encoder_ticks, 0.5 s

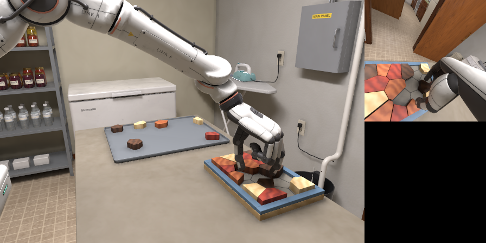R joints -2 47 73 -52 46 60, 833 -46 920, -1 1 -100, 74 -67 -1, 41, tips 21 24 177, 22 110 178, 8 61 106, -14 58 93, -30 56 84. Torso joints 554. Base. Camera 388 -586 1283, 35 88 -32, 93 -38 -2
2024,2582,2881,1453,2568,2727,41,21,24,177,22,110,178,8,61,106,-14,58,93,-30,56,84,554,0,0,2048

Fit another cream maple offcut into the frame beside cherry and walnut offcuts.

1925,2519,2989,1432,2514,2801,41,21,23,177,22,110,178,8,62,105,-14,58,93,-30,56,84,554,0,0,2048
